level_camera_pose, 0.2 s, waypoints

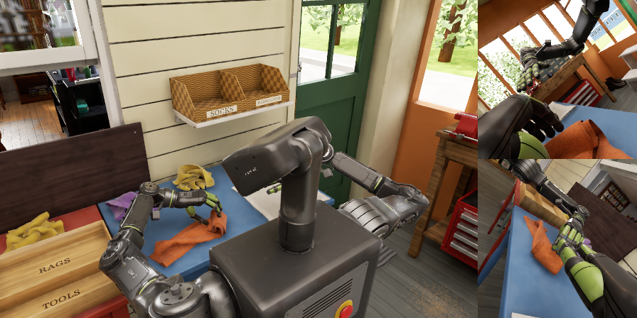R 119 644 929, -31 95 -6, -94 -31 -15, 30, tips 55 104 74, 27 143 96, 4 153 102, -18 145 98, -40 123 86. L -105 686 887, 56 83 7, -82 56 -9, 39, tips 15 -20 124, 21 -74 125, 4 -74 125, -13 -75 121, -28 -77 109. Base. Camera 1536, -1 46 89, 100 2 0
R530661482469595494406469485030t500500500i500500500m500500500r500500500l500500500 L474672472556583507418556491039t500500500i500500500m500500500r500500500l500500500 B500500500

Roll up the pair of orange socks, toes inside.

R530661482469595493406468485029 L473668472548588506413548491040t500501500i500499500
